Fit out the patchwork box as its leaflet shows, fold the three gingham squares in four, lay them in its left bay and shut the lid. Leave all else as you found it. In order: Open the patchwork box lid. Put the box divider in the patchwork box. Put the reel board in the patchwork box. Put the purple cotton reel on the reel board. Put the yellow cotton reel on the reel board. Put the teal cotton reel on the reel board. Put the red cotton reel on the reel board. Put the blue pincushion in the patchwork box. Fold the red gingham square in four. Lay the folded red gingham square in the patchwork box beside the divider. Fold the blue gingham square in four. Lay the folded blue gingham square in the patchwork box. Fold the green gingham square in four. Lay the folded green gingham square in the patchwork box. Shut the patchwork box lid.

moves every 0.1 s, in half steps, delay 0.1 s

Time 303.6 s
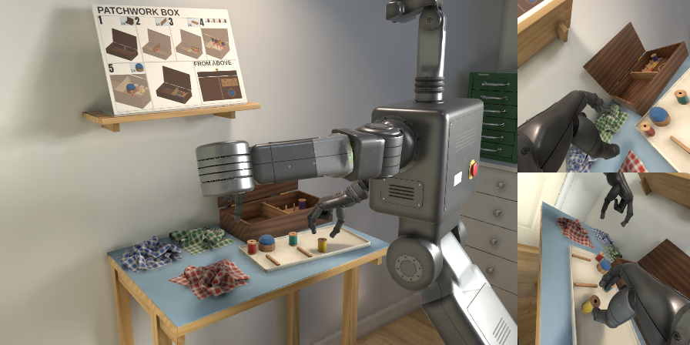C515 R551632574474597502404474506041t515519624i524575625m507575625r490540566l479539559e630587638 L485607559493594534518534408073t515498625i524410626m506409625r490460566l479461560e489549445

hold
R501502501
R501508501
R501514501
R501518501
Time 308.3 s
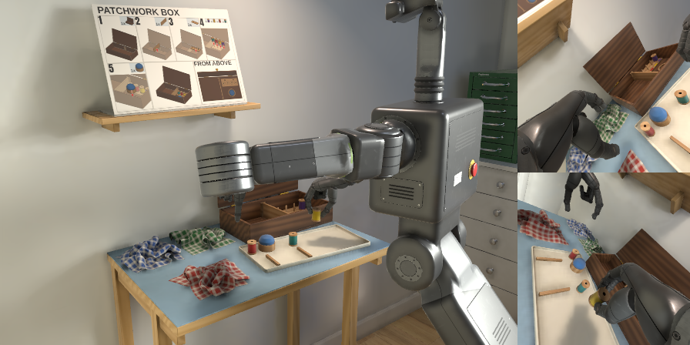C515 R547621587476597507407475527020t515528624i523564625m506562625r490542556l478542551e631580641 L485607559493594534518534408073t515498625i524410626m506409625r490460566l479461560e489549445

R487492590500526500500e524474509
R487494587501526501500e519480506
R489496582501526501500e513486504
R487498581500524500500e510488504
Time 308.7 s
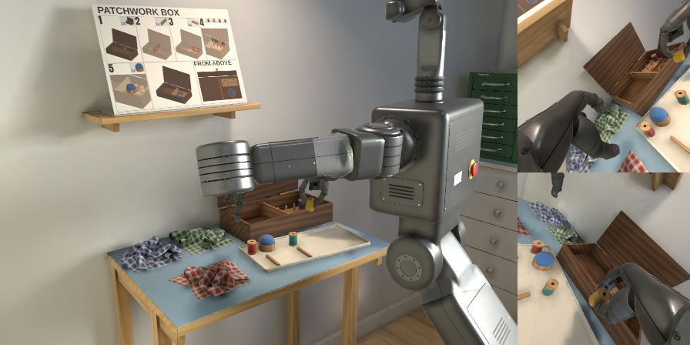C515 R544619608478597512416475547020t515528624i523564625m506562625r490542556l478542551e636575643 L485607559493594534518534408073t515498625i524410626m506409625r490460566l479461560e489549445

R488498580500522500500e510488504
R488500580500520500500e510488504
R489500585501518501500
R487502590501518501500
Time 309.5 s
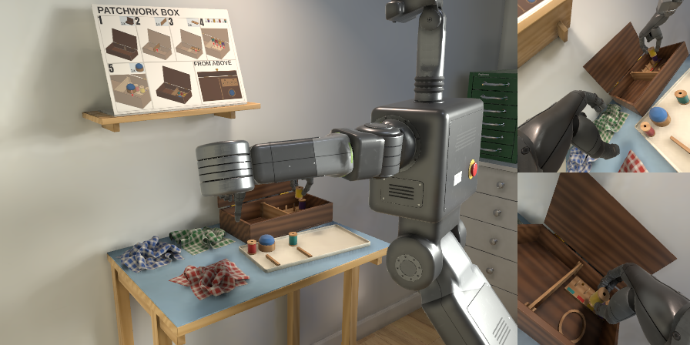C515 R539620644483597518433475570020t515528624i523564625m506562625r490542556l478542551e638571644 L485607559493594533518534408073t515498625i524410626m506409625r490460566l479461560e489549445

R489510550500518500500e480500501
R491512533500514500500
R492516517501508501500
R497528509
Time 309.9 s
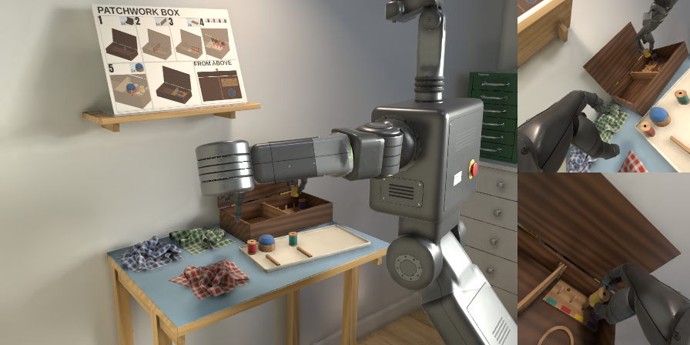C515 R536623654484597520441475577020t515528624i523564625m506562625r490542556l478542551e635572644 L485607559493594533518534408073t515498625i524410626m506409625r490460566l479461560e489549445

R499532504
R500524503
R500516500500500500500
hold
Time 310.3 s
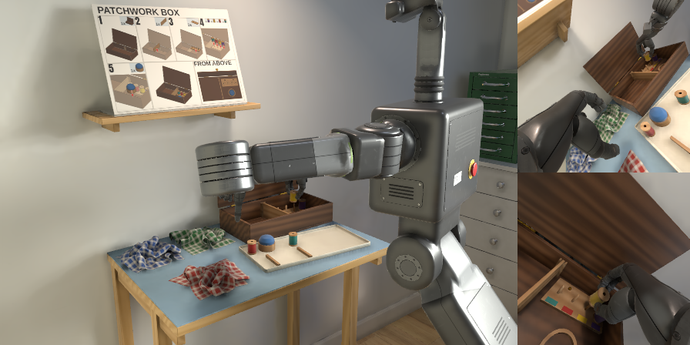C515 R535629656484597521443474578020t515528624i523564625m506562625r490542556l478542551e633575643 L485607559493594533518534408073t515498625i524410626m506409625r490460566l479461560e489549445

R501500499
hold
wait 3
R503496497
hold
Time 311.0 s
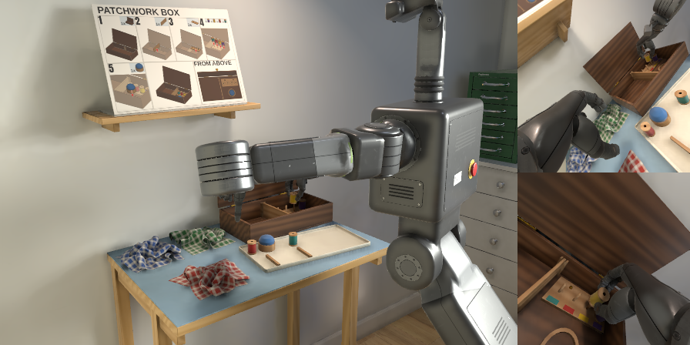C515 R535630656485597521443474578020t515528624i523564625m506562625r490542556l478542551e633575642 L485607559493594533518534408073t515498625i524410626m506409625r490460566l479461560e489549445

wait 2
R501498501
R503500503
R504500504
R506500503
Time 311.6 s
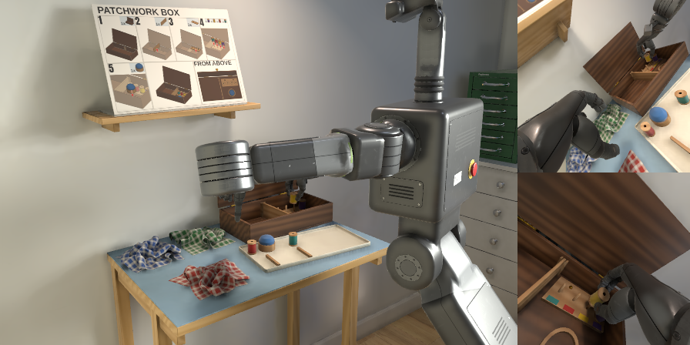C515 R535630656485597521443474578020t515528624i523564625m506562625r490542556l478542551e633575642 L485607559493594533518534408073t515498625i524410626m506409625r490460566l479461560e489549445

R504500501
R503502500
R501504499
R501506499
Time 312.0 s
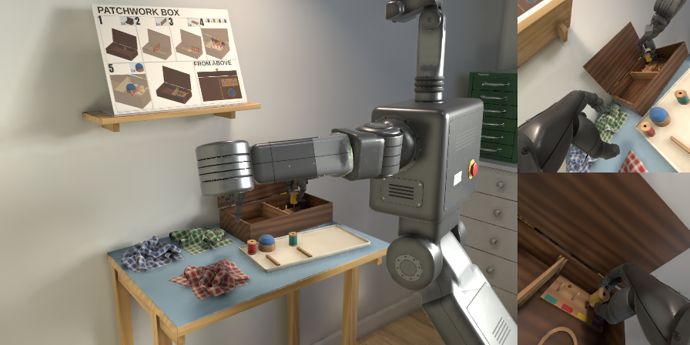C515 R536631657485597521443474578020t515528624i523564625m506562625r490542556l478542551e634575642 L485607559493594533518534408073t515498625i524410626m506409625r490460566l479461560e489549445

R501508499
R501510499
R501512499
hold
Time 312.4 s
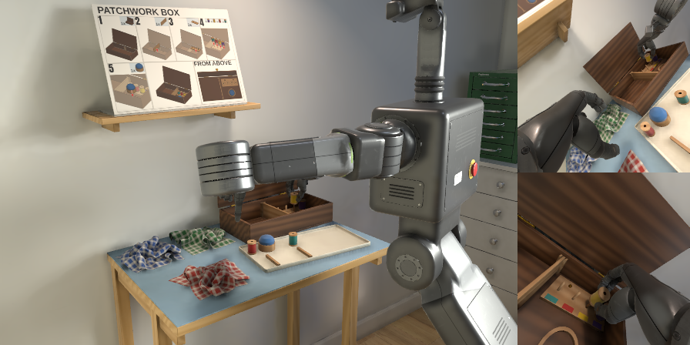C515 R536631657484597521444474578020t514529624i523565625m506562625r490542556l478542551e634576642 L485607559493594534518534408073t515498625i524410626m506409625r490460566l479461560e489549445

hold
hold
hold
R501498501
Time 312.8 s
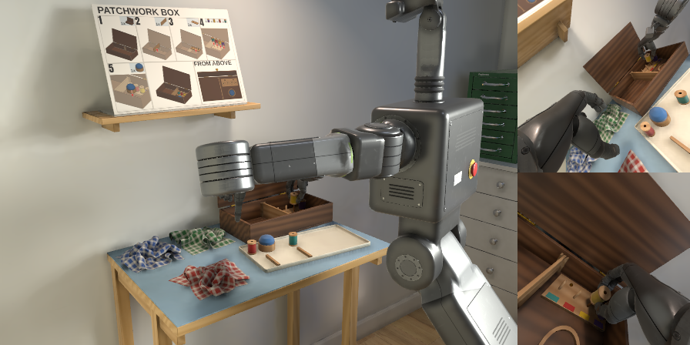C515 R536632657485597521443474578019t514529624i523565625m506561625r490542556l478542551e634576642 L485607559493594533518534408073t515498625i524410626m506409625r490460566l479461560e489549445

R501494501
R500492500
R501492499499500499500
R501494499494500497500
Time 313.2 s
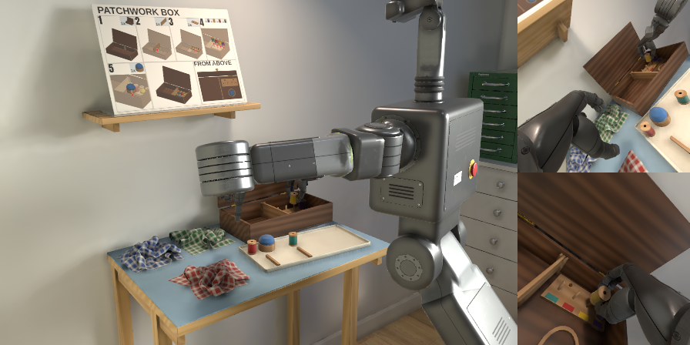C515 R536632657485597521443474578019t514529624i523565625m506561625r490542556l478542551e634576642 L485607559493594533518534408073t515498625i524410626m506409625r490460566l479461560e489549445

R501496501493500496500
R501496501493500496500
R501496501493500496500
R501498501493500496500
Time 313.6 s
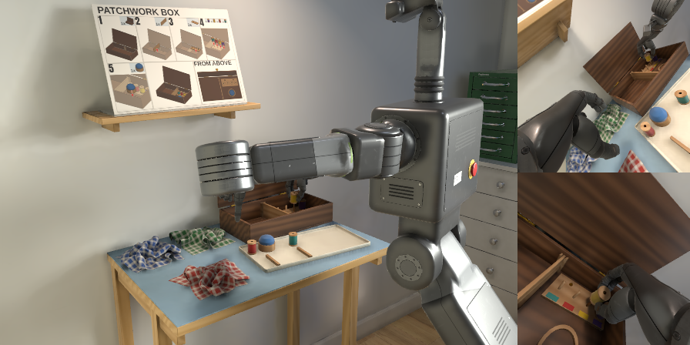C515 R536631657487598516443479579019t514529624i523565625m506561625r490542556l478542551e633575643 L485607559493594533518534408073t515498625i524410626m506409625r490460566l479461560e489549445

R501498501493500496500
R503500500491500497500
R503500500494500497500
R501500501497500497500
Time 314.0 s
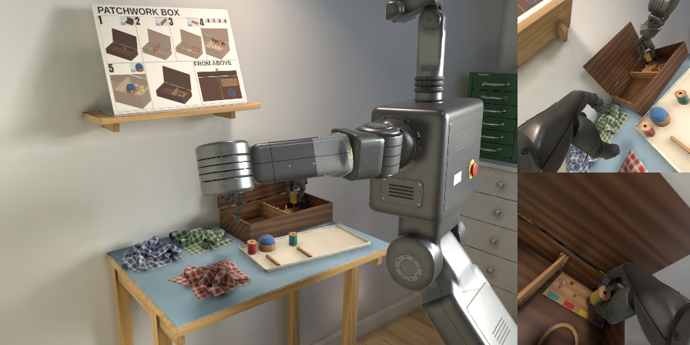C515 R536631657490599512442485580019t514529624i523565625m506561625r490542556l478542551e633574643 L485607559493594533518534408073t515498625i524410626m506409625r490460566l479461560e489549445

hold
Rt503508498m500498500
hold
hold
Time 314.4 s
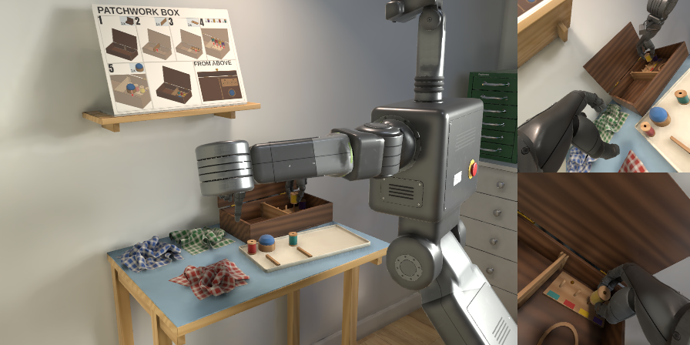C515 R536632657491599509442487581019t514529624i523565625m506561625r490542556l478542551e632574643 L485607559493594533518534408073t515498625i524410626m506409625r490460566l479461560e489549445

R503498497t501505499i499496499m500500499e500492503
Rr500500501
hold
R504502498t500505499m500499500l501500501
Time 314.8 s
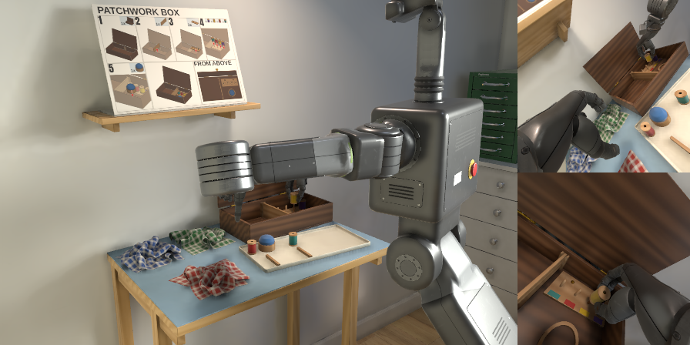C515 R536632657491599509442487580019t515529624i523565625m506561625r490542556l478542551e632573643 L485607559493594533518534408073t515498625i524410626m506409625r490460566l479461560e489549445

R503504500
R501504499
R501502499
R501504499
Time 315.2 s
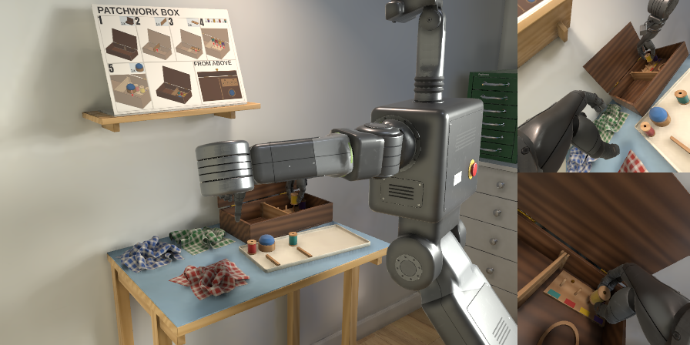C515 R536633657491599509442487581020t515529624i523565625m506561625r490542557l479542552e632573643 L485607559493594533518534408073t515498625i524410626m506409625r490460566l479461560e489549445

hold
R501502499
hold
hold
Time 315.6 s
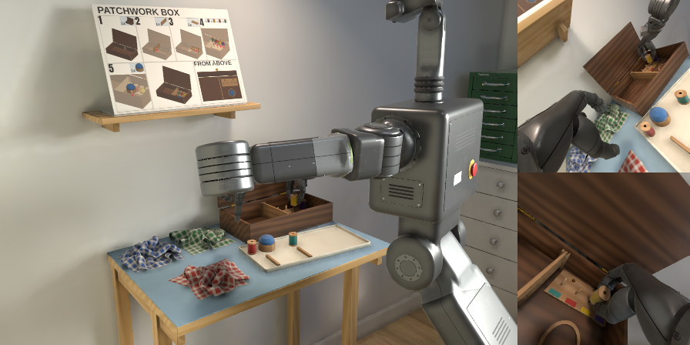C515 R536634657491599509442487581020t515529624i523565625m506561625r490542557l479542552e632574643 L485607559493594533518534408073t515498625i524410626m506409625r490460566l479461560e489549445

hold
R501500499
R501504499
R501506499
R501508499
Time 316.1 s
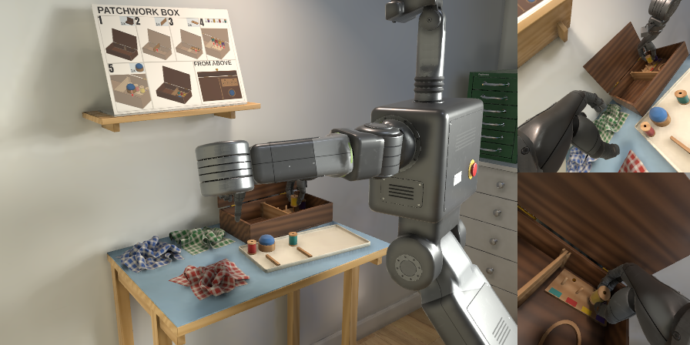C515 R536634657491599509442487580020t515529624i523565625m506561625r490542557l479542552e632574643 L485607559493594533518534408073t515498625i524410626m506409625r490460566l479461560e489549445

R501510499
R503510500
R503506500
R501504499
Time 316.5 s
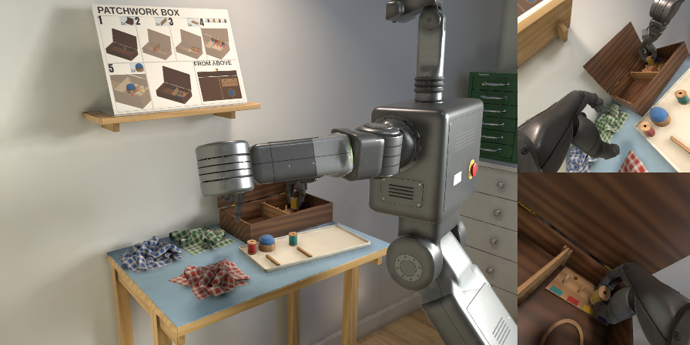C515 R536637657491599509442487580020t515529624i523565625m506561625r490542557l479542552e632575643 L485607559493594533518534408073t515498625i524410626m506409625r490460566l479461560e489549445

hold
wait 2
Rt500503499i500498499
Rt500499500i500499500m500499500
Ri500501500m500501500
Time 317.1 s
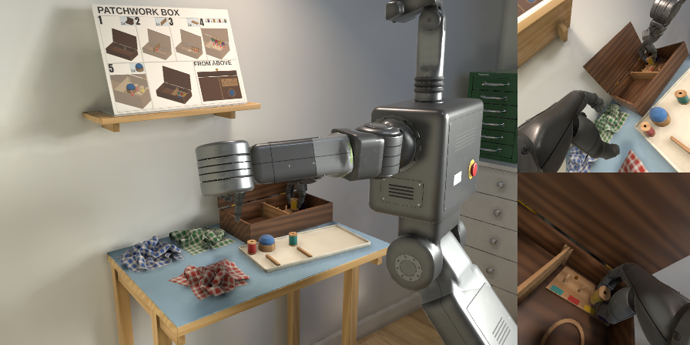C515 R536638657491599509442487580020t514529624i523565625m506561625r490542557l479542552e632576642 L485607559493594533518534408073t515498625i524410626m506409625r490460566l479461560e489549445

Rt500498500i500502500m500502500
Rt500498500i500502500m500503500
Rt500497500i500503500m500503500
Rt500497500i500503500m500506500r500499502l500499501
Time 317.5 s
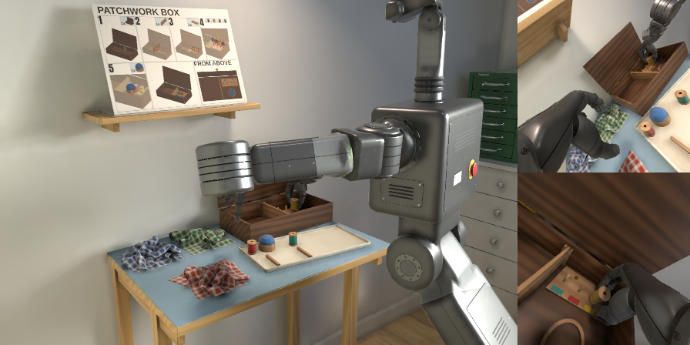C515 R536638657491599509442487580024t514527624i523567625m506563625r490542557l479542552e632576642 L485607559493594533518534408073t515498625i524410626m506409625r490460566l479461560e489549445

Rt501498500i500502500m500506500r500498503l500498504
Rr500497504l500499503
Rr500499505l500499503
Rl500500503
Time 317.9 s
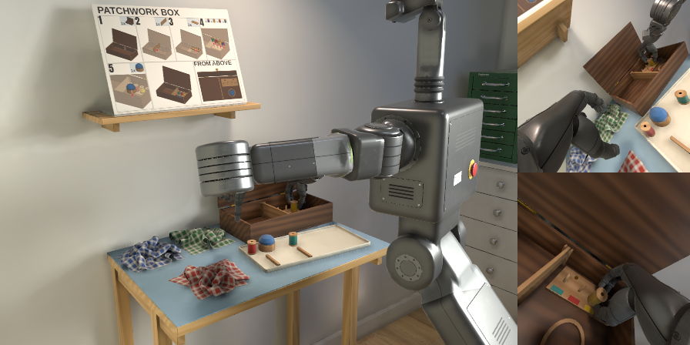C515 R536637657491599509442487580030t515524624i523570625m506569625r490541559l479540554e632576642 L485607559493594533518534408073t515498625i524410626m506409625r490460566l479461560e489549445

Rr500501503
R503496500r500500502
R503490500r500500502l500500501
R501480499
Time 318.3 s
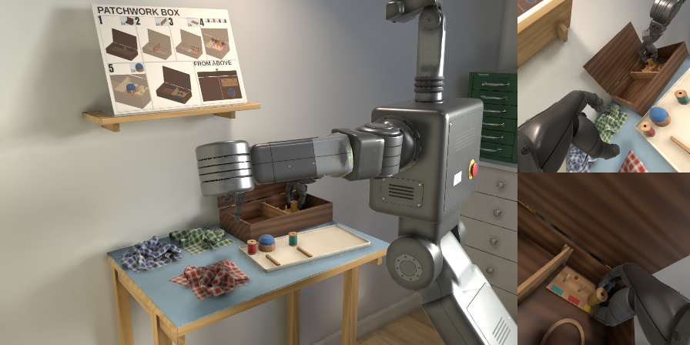C515 R536637657491599509442487580031t515524624i523570625m506570626r490540564l478540558e632576642 L485607559493594533518534408073t515498625i524410626m506409625r490460566l479461560e489549445

R501472499l500500501
R501466499l501499501
R503466497
R501466496
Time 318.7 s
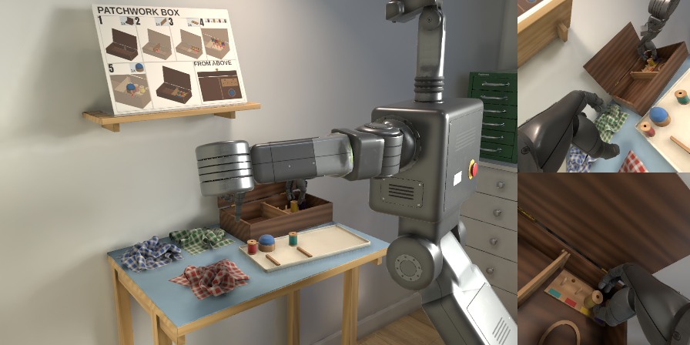C515 R536633657491599509442487581031t515524624i523570625m506570626r490540566l478540559e633574643 L485607559493594533518534408073t515498625i524410626m506409625r490460566l479461560e489549445

R503466491
R502466486
R502468483
R501472484
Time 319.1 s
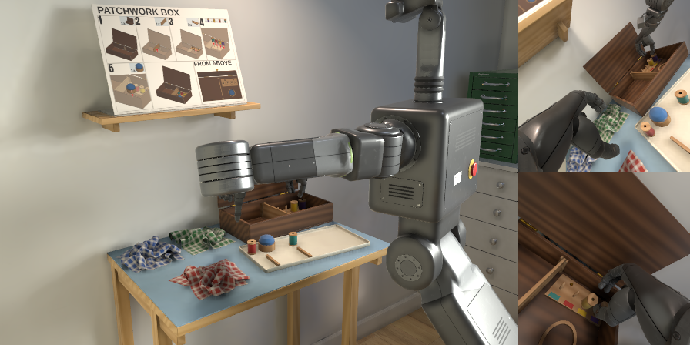C515 R536626655491599509442487581031t515524624i523570625m506570626r490540566l479539559e633571644 L485607559493594533518534408073t515498625i524410626m506409625r490460566l479461560e489549445

R501478487e499486504
R503486491
R501494496
hold
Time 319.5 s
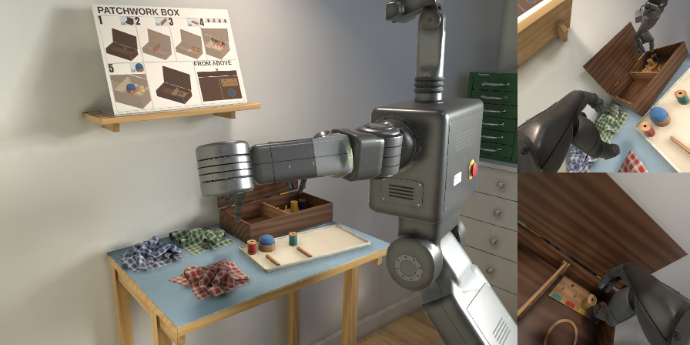C515 R536621653491599509442487580031t515524624i523570625m506570626r490540566l479539559e633569644 L485607559493594533518534408073t515498625i524410626m506409625r490460566l479461560e489549445

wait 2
R501498496t500494500i500505500m500505500
R501498490
R498496482500498500500
R498496473500496500500
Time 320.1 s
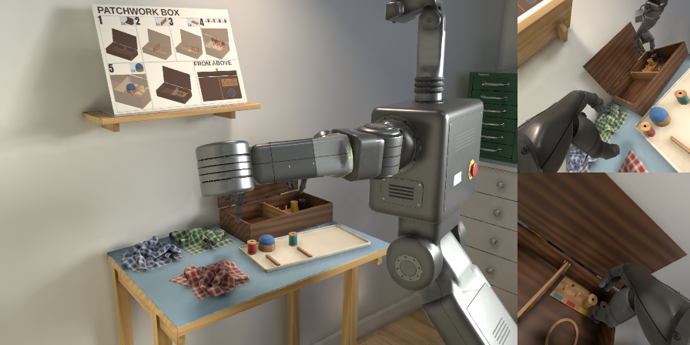C515 R536621652491599509442487581039t515520624i523574625m506574626r490540566l479539559e632569644 L485607559493594533518534408073t515498625i524410626m506409625r490460566l479461560e489549445

R497496465500492500500
R497496459501492501500
R494494451501490501500
R494496445503490500500
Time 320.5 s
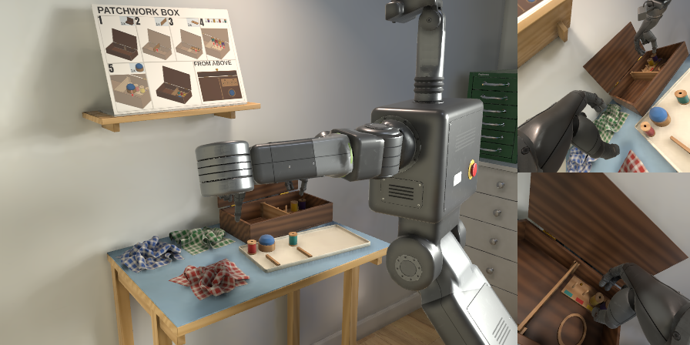C515 R535621645491599509438487578042t515518624i523575625m506575626r490540566l479539559e631570644 L485607559493594533518534408073t515498625i524410626m506409625r490460566l479461560e489549445

R494496442503490500500
R492498441500490500500
R494498442500490500500e480502498
R495498444503488500500
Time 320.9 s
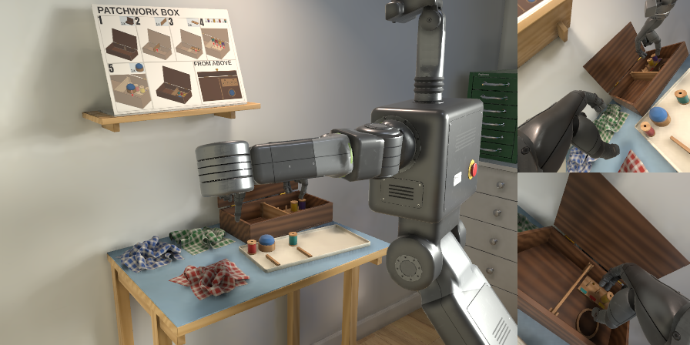C515 R534620633490599510433486573042t515518624i523575625m506575626r490540566l479539559e628572643 L485607559493594533518534408073t515498625i524410626m506409625r490460566l479461560e489549445

R497496445503488500500
R495498441501490501500
R495500444501490501500
R497502439500490500500
